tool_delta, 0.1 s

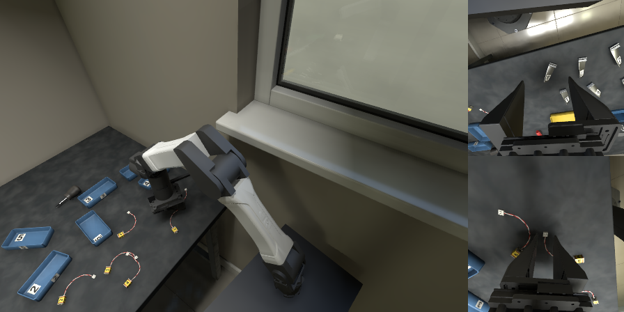R -179 686 465, 1 100 0, 45 -1 -89, 27. L -459 581 -93, -1 100 2, -70 1 -72, 75. Camera 1510, 0 70 72, 100 0 0

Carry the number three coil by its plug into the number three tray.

R499500509500500500500 L500500500500500500500
